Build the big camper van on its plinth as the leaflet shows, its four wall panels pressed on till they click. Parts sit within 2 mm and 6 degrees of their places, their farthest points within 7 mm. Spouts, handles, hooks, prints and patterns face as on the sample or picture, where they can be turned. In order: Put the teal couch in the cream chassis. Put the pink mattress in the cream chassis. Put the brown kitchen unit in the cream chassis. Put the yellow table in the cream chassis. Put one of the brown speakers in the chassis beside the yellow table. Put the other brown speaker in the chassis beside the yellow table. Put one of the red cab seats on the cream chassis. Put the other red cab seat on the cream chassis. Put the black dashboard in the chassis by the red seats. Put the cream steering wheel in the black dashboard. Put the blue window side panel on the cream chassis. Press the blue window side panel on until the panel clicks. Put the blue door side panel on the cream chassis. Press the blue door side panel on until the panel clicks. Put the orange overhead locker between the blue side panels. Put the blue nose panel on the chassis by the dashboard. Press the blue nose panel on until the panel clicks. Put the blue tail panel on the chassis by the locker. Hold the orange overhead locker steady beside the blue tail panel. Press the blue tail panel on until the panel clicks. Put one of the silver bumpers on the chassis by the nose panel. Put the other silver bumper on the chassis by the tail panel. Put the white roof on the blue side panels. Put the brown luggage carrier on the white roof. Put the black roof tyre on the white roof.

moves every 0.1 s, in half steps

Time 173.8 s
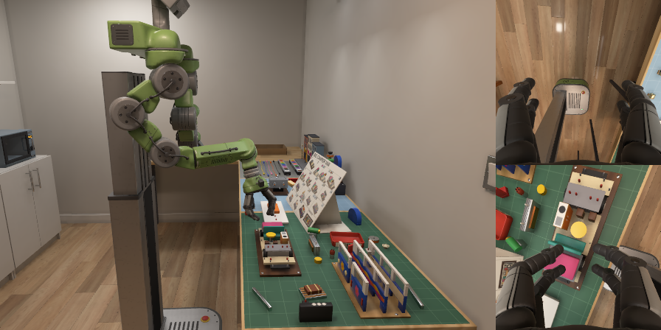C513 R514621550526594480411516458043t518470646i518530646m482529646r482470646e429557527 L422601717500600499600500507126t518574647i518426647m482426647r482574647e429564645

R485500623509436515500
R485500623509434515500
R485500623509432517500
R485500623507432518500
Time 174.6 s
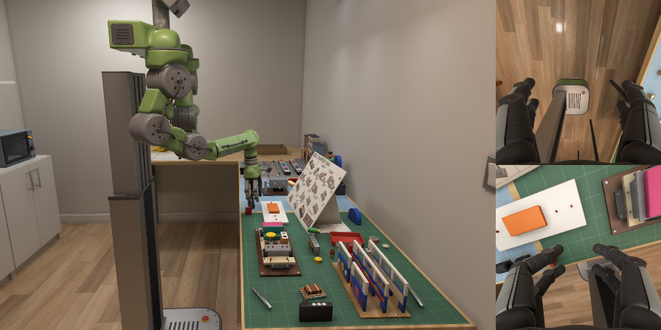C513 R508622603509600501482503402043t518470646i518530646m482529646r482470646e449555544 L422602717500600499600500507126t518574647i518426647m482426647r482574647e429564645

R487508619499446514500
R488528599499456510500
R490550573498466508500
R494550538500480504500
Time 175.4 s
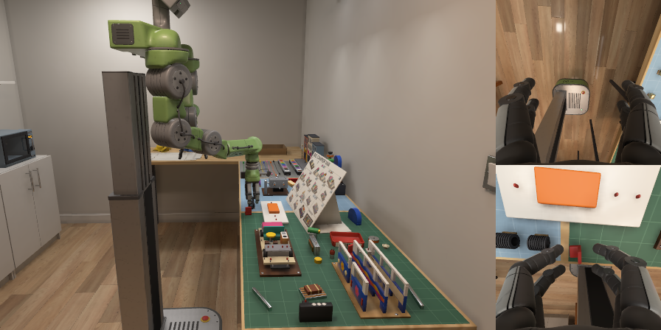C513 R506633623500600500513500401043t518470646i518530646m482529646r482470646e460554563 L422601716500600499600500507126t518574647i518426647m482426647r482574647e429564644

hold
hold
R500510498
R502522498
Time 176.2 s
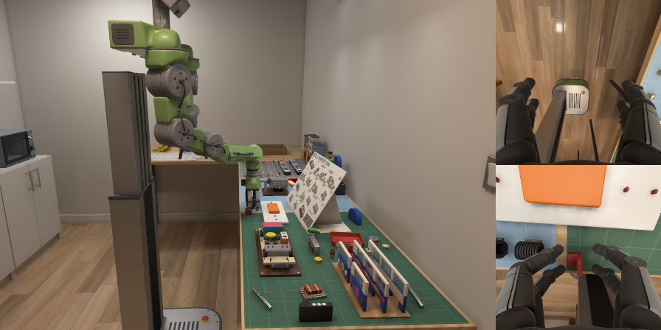C513 R506642623500600500512500401043t518470646i518530646m482529646r482470646e462557564 L422602717500600499600500507126t518574647i518426647m482426647r482574647e429564644

R498508498
hold
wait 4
R498498498
hold
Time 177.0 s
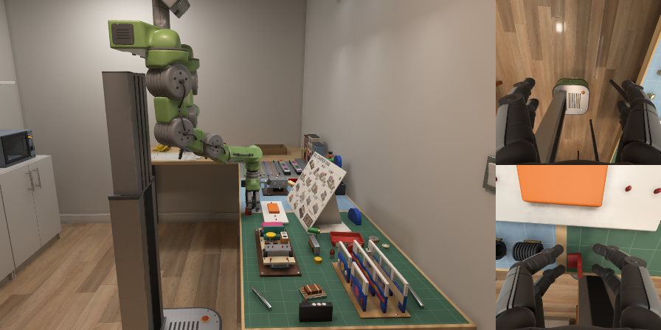C513 R506643623500600500512500401043t518470646i518530646m482529646r482470646e461557564 L422602717500600499600500507126t518574647i518426647m482426647r482574647e429564644

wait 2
Rt500504500i500495500m500496500r500504500
hold
Rt500504500m500496500
Rt500504500i500496500m500496500r500504500
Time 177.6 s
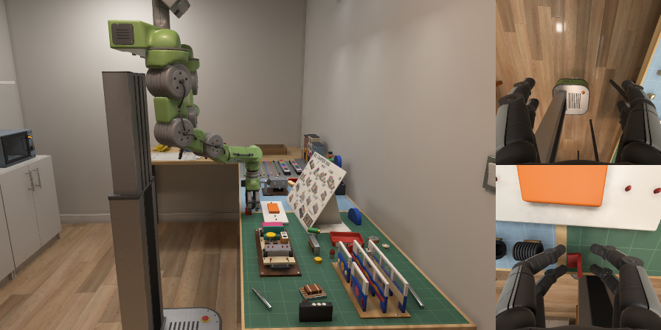C513 R506643623500600500512500401035t518474646i518526646m482526646r482474646e461557564 L422602717500600499600500507126t518574647i518426647m482426647r482574647e429564644

Rt500504500i500496500m500496500
Rt500504500i500496500m500496500r500504500
Rt500504500i500496500m500496500r500504500
Rt500504500i500496500m500496500
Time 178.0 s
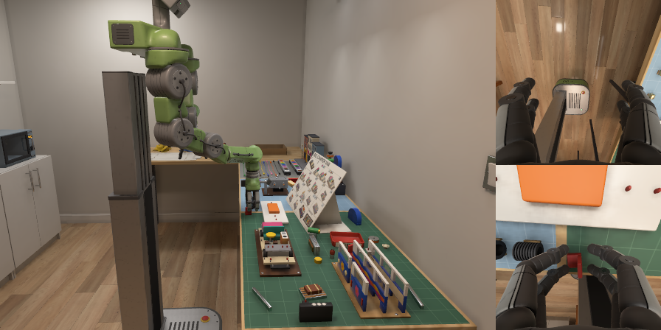C513 R506643623500600500512500401026t518479646i518521646m482521646r482478646e461557564 L422602717500600499600500507126t518574647i518426647m482426647r482574647e429564644

Rt500504500i500496500m500496500r500504500
Rt500504500i500496500m500496500
Rt500504500i500496500m500496500r500504500
Rt500504500i500496500m500496500r500504500
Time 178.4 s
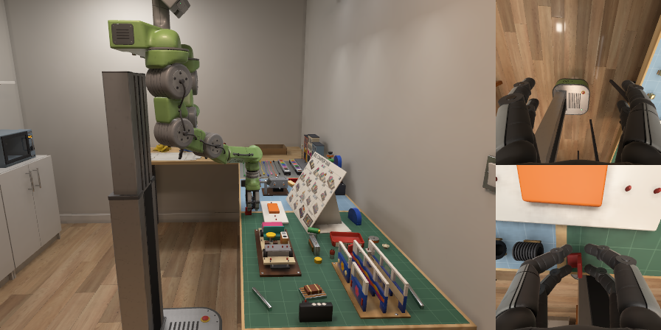C513 R506643623500600500512500401016t518484646i518517646m482517646r482482646e461557564 L422602717500600499600500507126t518574647i518426647m482426647r482574647e429564644

Rt500504500i500496500m500496500
Rt500504500i500496500m500496500r500504500
Rt500504500i500496500m500496500
Rt500504500i500496500m500496500r500504500
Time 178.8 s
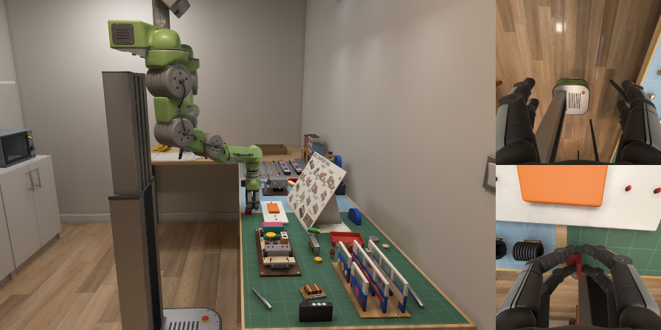C513 R506643623500600500512500401007t518489646i518512646m482512646r482486646e461557564 L422602717500600499600500507126t518574647i518426647m482426647r482574647e429564644

Rt500504500i500496500m500496500r500504500
Rt500504500i500496500m500496500
Rt500504500i500496500m500501500r500499500
Ri500495500m500501500r500499500
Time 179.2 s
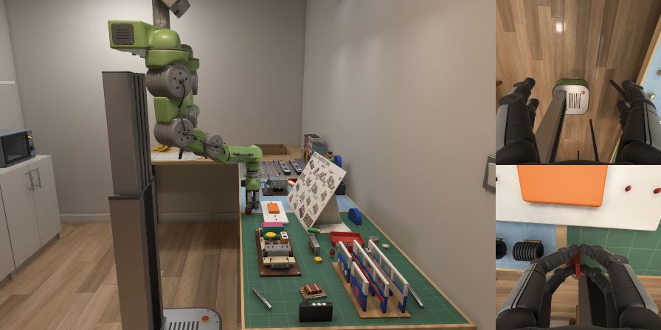C513 R506643623500600500512500401000t518494647i518508647m482510647r482487646e461557564 L422602717500600499600500507126t518574647i518426647m482426647r482574647e429564644

Rt500502499i500496498m500495498r500505498
Rt500503498i500495497m500493498r500507498
Rm500493498
hold
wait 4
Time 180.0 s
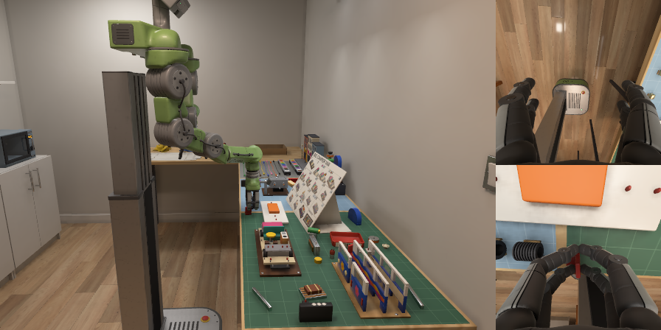C513 R506643623500600500512500401000t518495646i518507646m482509647r482489646e461557564 L422602717500600499600500507126t518574647i518426647m482426647r482574647e429564644

R498480496500502500500
R500456496500506500500e496482494 Le500502502
R502422494500514500500
R507400486500524500500t500502499
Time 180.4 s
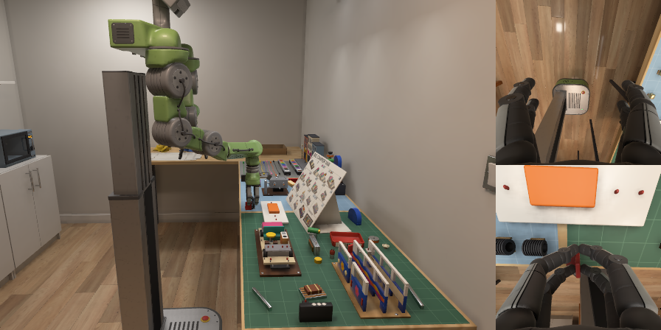C513 R506634623500600500507500400000t518495646i518507646m482509647r482489646e460554562 L422602717500600499600500507126t518574647i518426647m482426647r482574647e429564644

R522404461500532500500
R540424433500536500500
R555456413500540500500
R564482400498544502500
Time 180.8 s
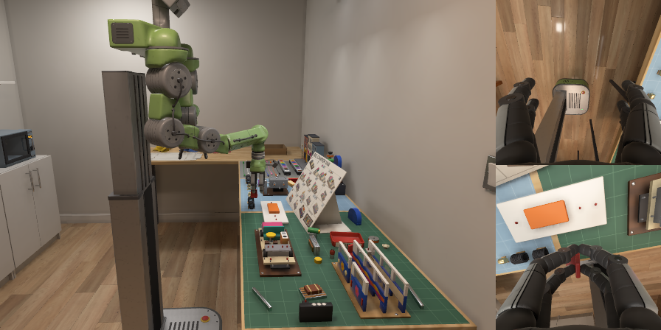C513 R514618610501600501481501402000t518494646i518507646m482509647r482489646e460551555 L422602717500600499600500507126t518574647i518426647m482426647r482574647e429564644

R566496396498546502500
R566500396498546500500
R566500396498548500500e518496469 Le500502500
R566498396498550500500e522496473
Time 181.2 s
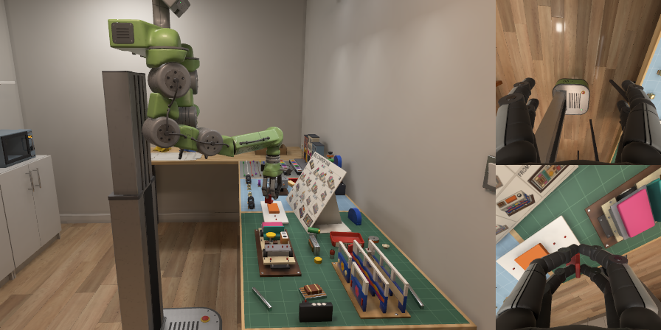C513 R529618588500600501448500414000t518494646i518507646m482509647r482489646e463551547 L422602717500600499600500507126t518574647i518426647m482426647r482574647e429564645

R564498396500550498500e525498474
R564500396500552498500
R566498396498554498500i500496499
R562498396498554500500
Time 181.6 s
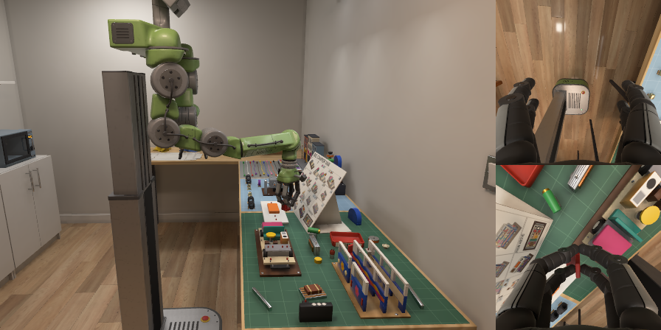C513 R543617566500600501420500440000t518494646i518507646m482509647r482489646e470550542 L422602717500600499600500507126t518574647i518426647m482426647r482574647e429565645

R553498391500554500500
R539500387500554498500
R511498385498552498500
R479498385498552498500
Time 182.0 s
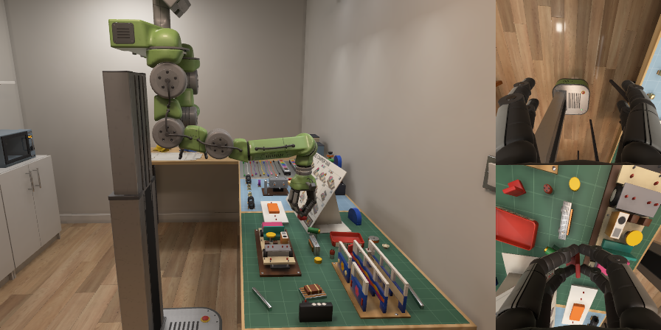C513 R552617543500600501403500477000t518494646i518507646m482509647r482489646e474551534 L423602717500600499600500507126t518574647i518426647m482426647r482574647e429565645

R453498389500554500500
R437500394500552500500t500502499
R432500396498550500500
R432500398498550500500
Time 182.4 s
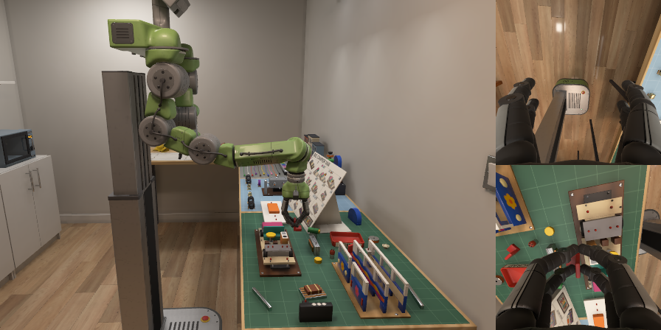C513 R540617519501600501401501516000t518494646i518507646m482509647r482489646e463554527 L422601716500600499600500507126t518574647i518426647m482426647r482574647e429565645

R434500398498548502500
R434500398500546502500i500497498
R434500398500544500500
R434500398498542500500
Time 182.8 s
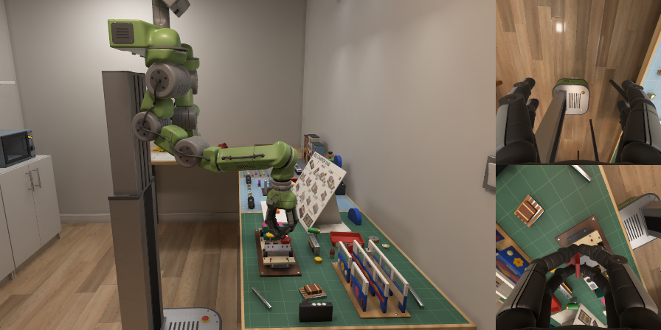C513 R526617497502600501413501549000t518494646i518507646m482509647r482489646e453556524 L422602717500600499600500507126t518574647i518426647m482426647r482574647e429565645

R434502398498540502500
R434500398498536502500
R440500407498530502500
R449500421498524502500
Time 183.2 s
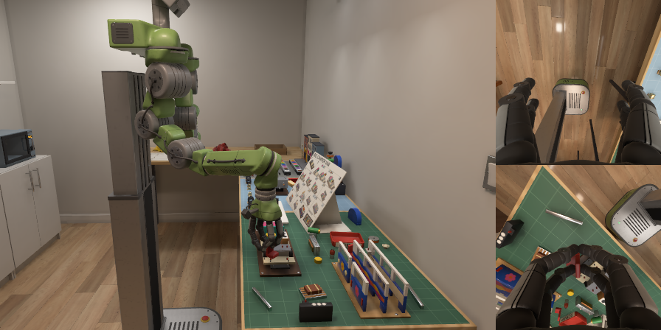C513 R512617476501600501430501571000t518494646i518507646m482509647r482489646e449556521 L422601716500600499600500507126t518574647i518426647m482426647r482574647e429565645

R462500442498516500500
R478500465500510500500
R489500485
hold
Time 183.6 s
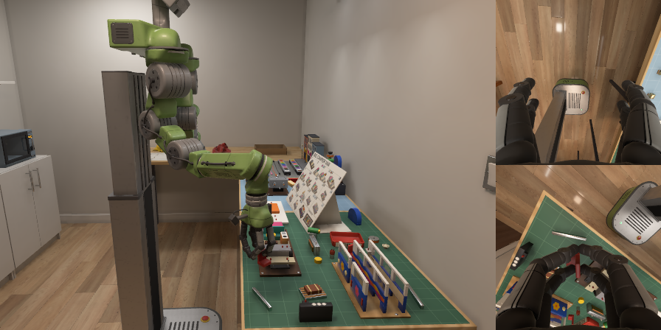C513 R507617467501600501436500577000t518494646i518507646m482509647r482489646e449556518 L422601716500600499600500507126t518574647i518426647m482426647r482574647e429565645

Ri500496499
R500498500498500500500
hold
hold
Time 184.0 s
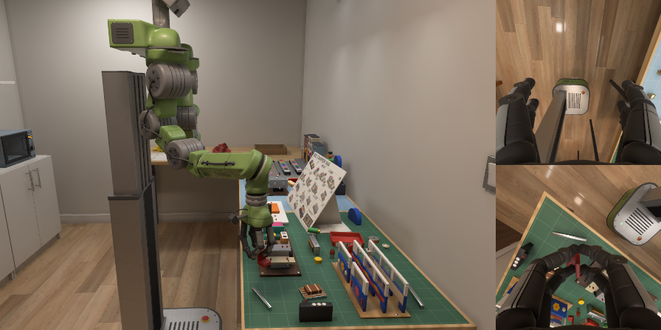C513 R507617467501600500436501577000t518494646i518507646m482509647r482489646e449556519 L422601716500600499600500507126t518574647i518426647m482426647r482574647e429565645

hold
hold
R500500500
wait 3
B503502504
B511507513
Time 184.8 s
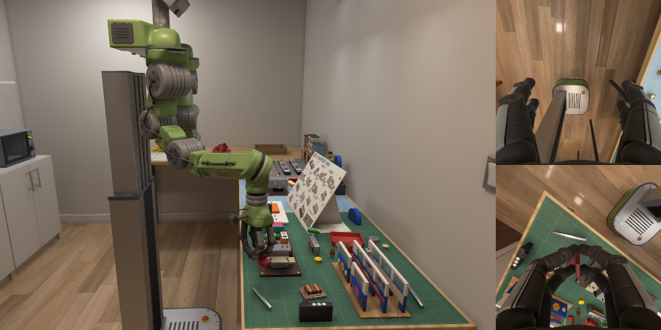C513 R508617468501600500436501577000t518494646i518507646m482509647r482489646e450556519 L422601717500600499600500507126t518574647i518426647m482426647r482574647e429565645

R500500502 B523515527
B534523540
B543530551
B548534557
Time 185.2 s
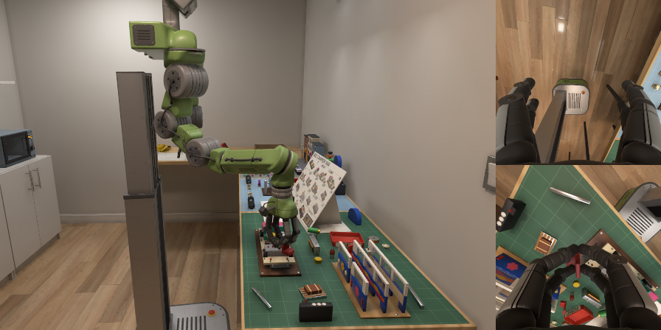C513 R531618488502600501428501569000t518494646i518507646m482509647r482489646e468556533 L419601726500600500598500518126t518574647i518426647m482426647r482574647e434565657

B549535559
B548534558
B543530553
B535525544
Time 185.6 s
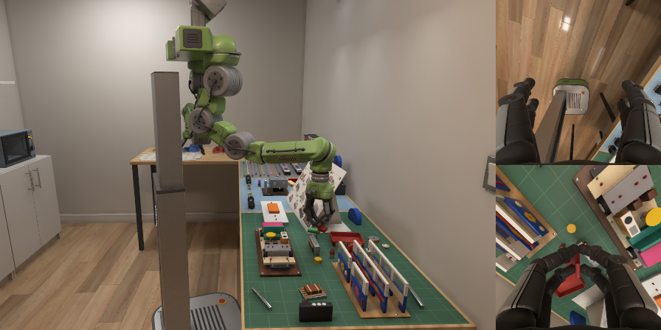C513 R565618528501600500417501556000t518494646i518507646m482509647r482489646e494556560 L414602743500600499594500535126t518574647i518426647m482426647r482574647e440565675

B525518531
B514509517
hold
hold
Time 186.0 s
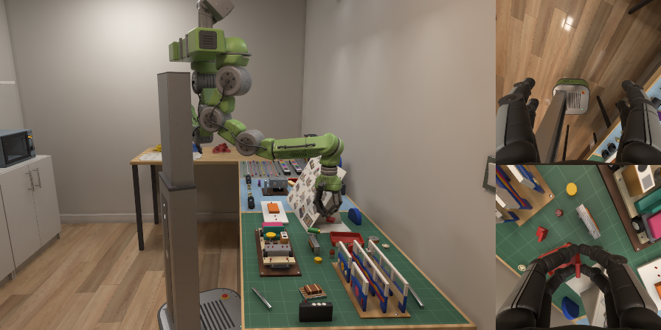C513 R575617543501600500414501551000t518494646i518507646m482509647r482489646e502556570 L410602748500600499591500541126t518574647i518426647m482426647r482574647e441565682

hold
hold
hold
hold
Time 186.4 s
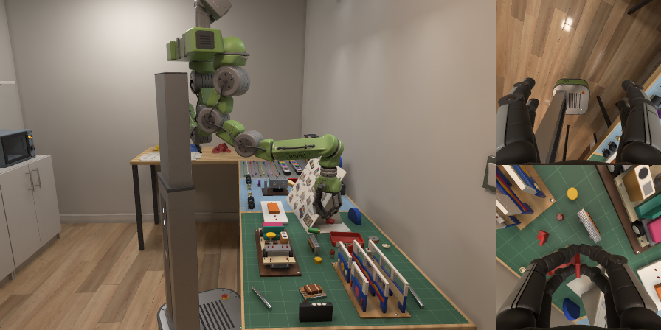C513 R574618540501600501414501551000t518494646i518507646m482509647r482489646e502556570 L410601746500600500591500540126t518574647i518426647m482426647r482574647e441565681

hold
hold
hold
hold
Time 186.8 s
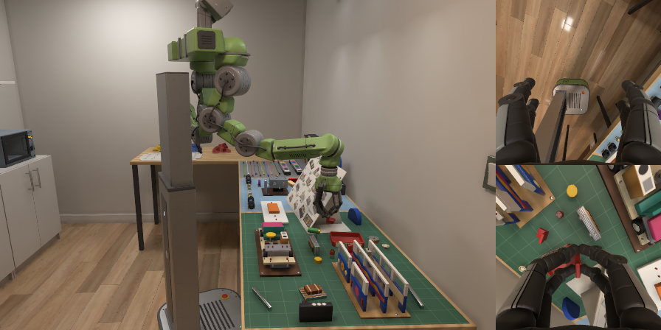C513 R574617542501600500414501551000t518494646i518507646m482509647r482489646e502556570 L410602747500600499591500540126t518574647i518426647m482426647r482574647e441565682

R487500485500504500500
R474500473500512500500
R453500453500524500500
R434498436500534500500
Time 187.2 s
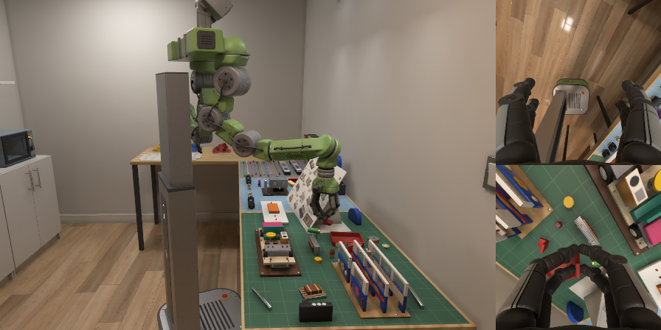C513 R569618535501600500419501559000t518494646i518507646m482509647r482489646e499557570 L410601747500600499591500540126t518574647i518426647m482426647r482574647e441565682

R421500427500544500500
R415500427500550500500
R406500440500554502500
R399500456500556502500
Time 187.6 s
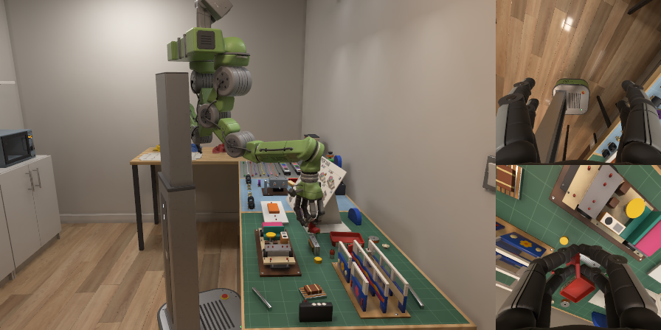C513 R551617521502600501445501583000t518494646i518507646m482509647r482489646e492558571 L410601747500600499591500540126t518574647i518426647m482426647r482574647e441565682

R393502478500556502500
R390502497498554502500
R390504507498550502500
R396510508500542502500e469512556 Le500498500
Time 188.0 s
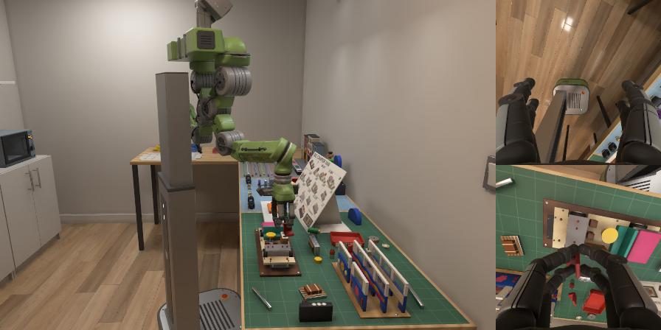C513 R528618518502600499481501598000t518494646i518507646m482509647r482489646e482558582 L410601747500600499591500540126t518574647i518426647m482426647r482574647e441565682

R422526507500530502500
R454540505500520502500
R480536501
R494526498
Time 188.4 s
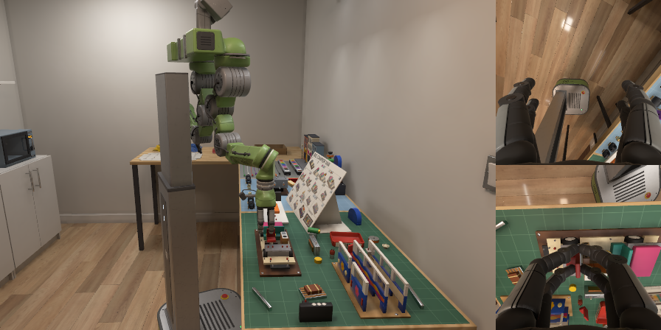C513 R516624520502600499498501600000t518494646i518507646m482509647r482489646e480561588 L410602747500600499591500540126t518574647i518426647m482426647r482574647e441564681

hold
R500504500
hold
hold
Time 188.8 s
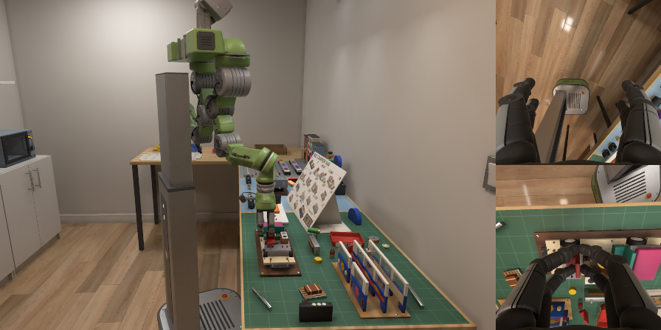C513 R516626520501600499497501600000t518494646i518507646m482509647r482489646e480562588 L410601747500600499591500540126t518574647i518426647m482426647r482574647e441564681

hold
hold
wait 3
R500506496502500498500
R500510494504500498500
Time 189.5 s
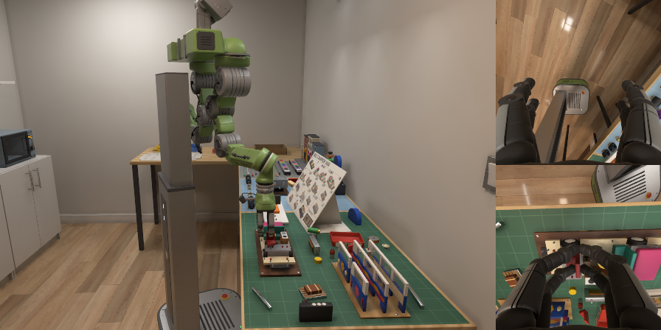C513 R516627519502600500497500600000t518494646i518507646m482509647r482489646e480562588 L410602747500600499591500540126t518574647i518426647m482426647r482574647e441564681

R500512494504500498500
R502514498
R502514500
R500512500
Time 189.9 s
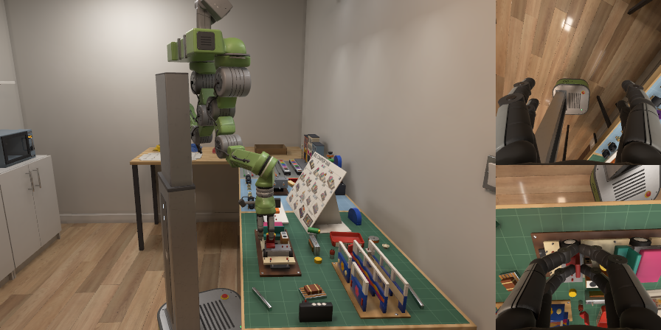C513 R516629519503600502497499600000t518494646i518507646m482509646r482489646e481563587 L410601747500600499591500540126t518574647i518426647m482426647r482574647e441564681

hold
hold
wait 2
Rt500501499i500498498m500496498r500505498
Rt500496500i500503500m500500499r500501500
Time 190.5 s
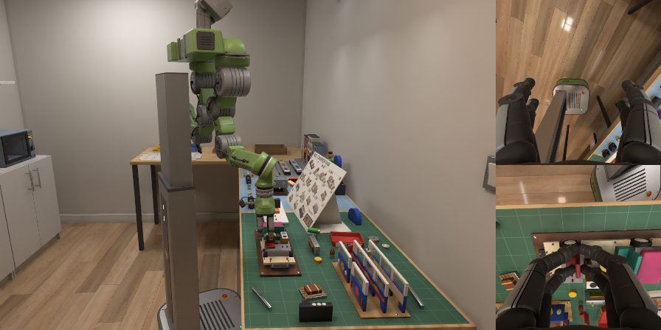C513 R516629519503600501497499600000t518494646i518507646m482509646r482489646e481563587 L410602747500600499591500540126t518574647i518426647m482426647r482574647e441564681

Rt500491500i500508500m500505500r500496500
Rt500490501i500510501m500507501r500495501
Ri500507501m500507501
Rm500504500
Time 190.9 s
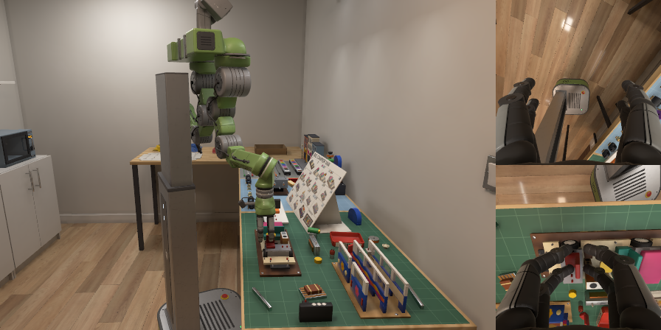C513 R516630519503600501497499600016t518484647i518516647m482516647r482484647e481563587 L410601747500600499591500540126t518574647i518426647m482426647r482574647e441564681

Rt500499500m500501500r500499500
Rt500501500
Rt500501500
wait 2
R500484498
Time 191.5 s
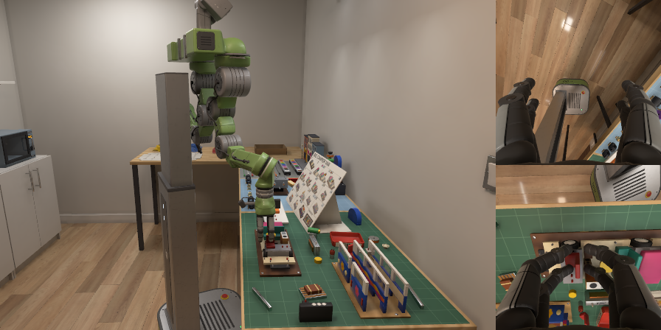C513 R516630519503600502497498600016t518484647i518516647m482516647r482484647e481563587 L410601747500600499591500540126t518574647i518426647m482426647r482574647e441564681

R500468498
R500466500
R500472500
R500484500
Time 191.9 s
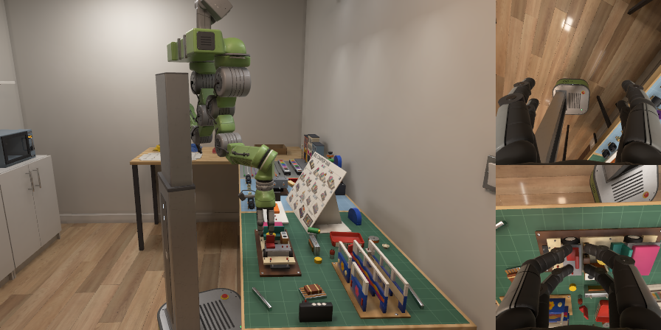C513 R516623519503600501497499600016t518484647i518516647m482516647r482484647e481561587 L410601747500600499591500540126t518574647i518426647m482426647r482574647e441564681

hold
hold
hold
hold
R512494499t500498500i500501500m500502500r500498500
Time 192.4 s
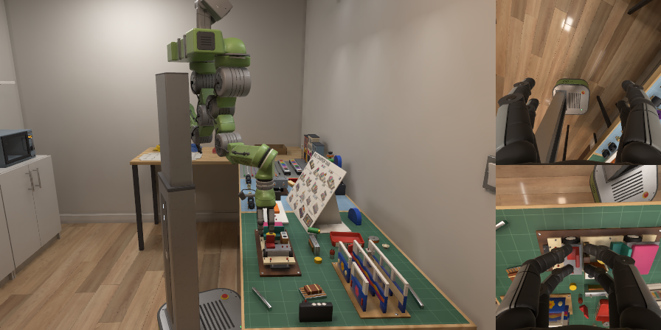C513 R516622519503600502497499600016t518484647i518516647m482516647r482484647e481561587 L410601747500600499591500540126t518574647i518426647m482426647r482574647e441564681

R528488502500498500500
R560490506500492500500m500501500r500499500
R589496511500488500500
R607500514500484502500
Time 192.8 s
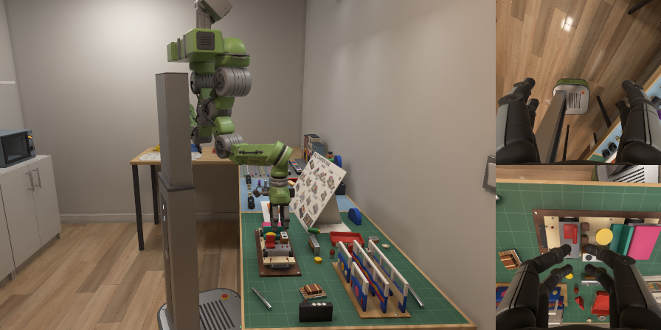C513 R531621521502600501491499600019t518482647i518517647m482518647r482482647e482562582 L410602747500600499591500540126t518574647i518426647m482426647r482574647e441564681

R613502513500480500500
R615502513500478500500
R615502513500478500500
R613500515500478498500
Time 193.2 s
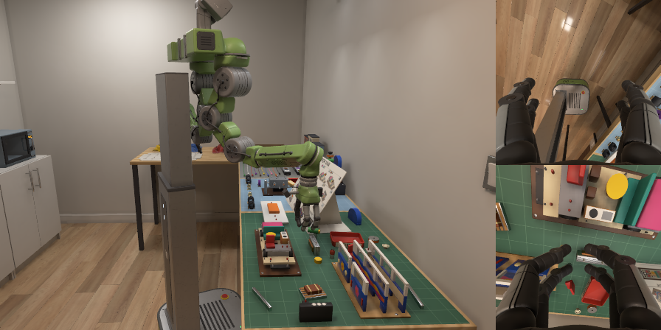C513 R555621524500600501475499597019t518482647i518517647m482518647r482482647e493563571 L410601747500600499591500540126t518574647i518426647m482426647r482574647e441564682

R613500515500478498500
R613500515500478498500
R613500513500478498500
R613500513498480498500
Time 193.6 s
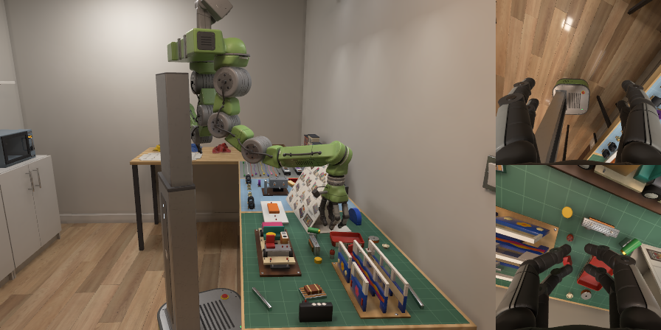C513 R580622528499600501460499592019t518482647i518517647m482518647r482482647e509562564 L410601747500600499591500540126t518574647i518426647m482426647r482574647e441564682

R611502513498482498500
R597504512500486498500
R581506509500490498500
R546512505500494498500
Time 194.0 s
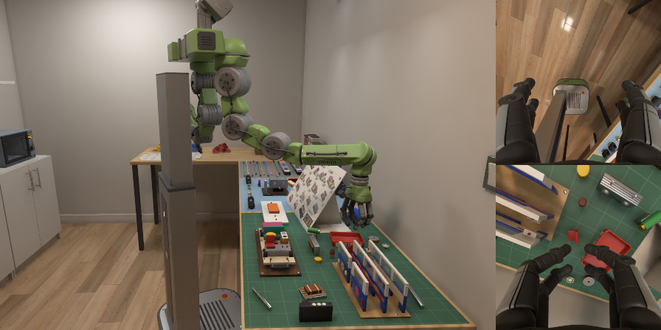C513 R599623530499600500452499587019t518482647i518517647m482518647r482482647e527557559 L410601747500600499591500540126t518574647i518426647m482426647r482574647e441564682

R514518501
R498514500
hold
hold
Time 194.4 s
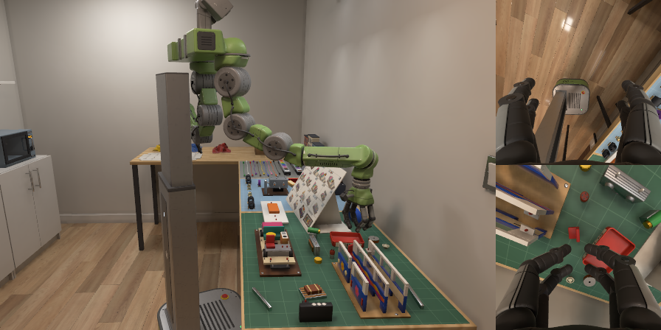C513 R600625530500600500451500587019t518482647i518517647m482518647r482482647e529557559 L410601747500600499591500540126t518574647i518426647m482426647r482574647e441564681

hold
R498520498500498500500
R496542496500496500500
R494564496500496500500
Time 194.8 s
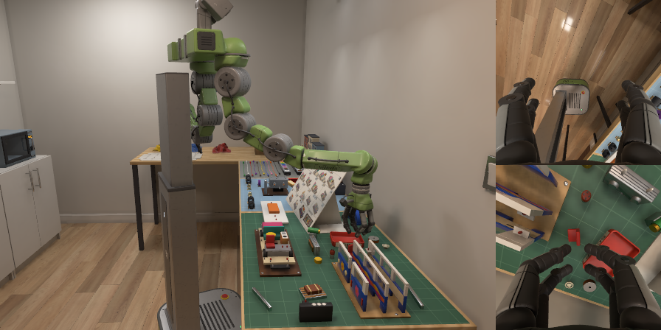C513 R600631530500600500450500586019t518482647i518517647m482518647r482482647e529559559 L410601747500600499591500540126t518574647i518426647m482426647r482574647e441564681

R496572498500496498500
R496560498
R496536498
R498514500
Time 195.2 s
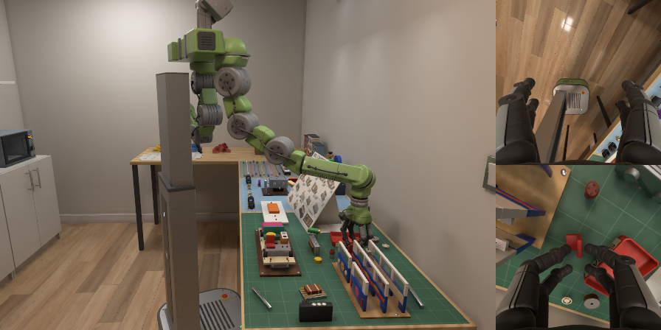C513 R599643530500600500449500586019t518482647i518517647m482518647r482482647e530561558 L410601747500600499591500540126t518574647i518426647m482426647r482574647e441564681

hold
R498498500
hold
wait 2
Rt500505500i500494500m500495500r500505500
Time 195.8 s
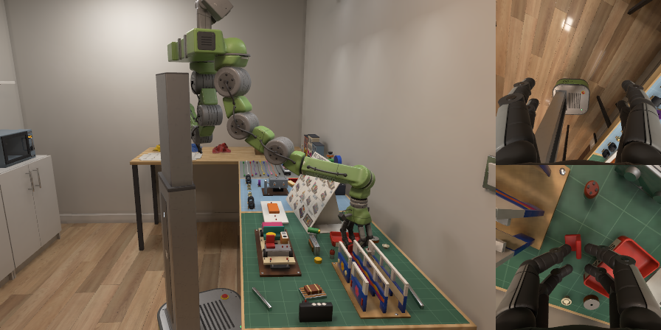C513 R599643530500600500448500586019t518482647i518517647m482518647r482482647e530561558 L410601747500600499591500540126t518574647i518426647m482426647r482574647e441564681

R498500500
Rt500505500i500494500m500495500r500506500
Rt500505500i500494500m500494500r500506500
Rt500505500i500494500m500495500r500506500
